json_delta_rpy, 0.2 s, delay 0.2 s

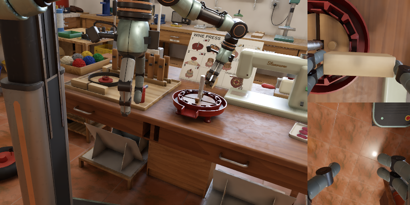R 247 -270 278, 0 -9 -100, -5 99 -9, 54, tips 0 -36 145, 12 35 146, -12 35 146. L 490 396 136, -23 8 -97, 34 94 -1, 94, tips 0 56 146, 12 -55 147, -12 -55 147. Base. Camera 334 -692 470, -9 91 -41, 99 13 8

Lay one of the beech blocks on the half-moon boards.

{"right": {"position": {"x": -0.5, "y": -0.3, "z": 0.0}, "grip": 0.44}, "left": {"position": {"x": -13.6, "y": -32.3, "z": -9.4}, "rotation": {"roll": 0.0, "pitch": 0.1, "yaw": 0.5}, "grip": 0.63}}
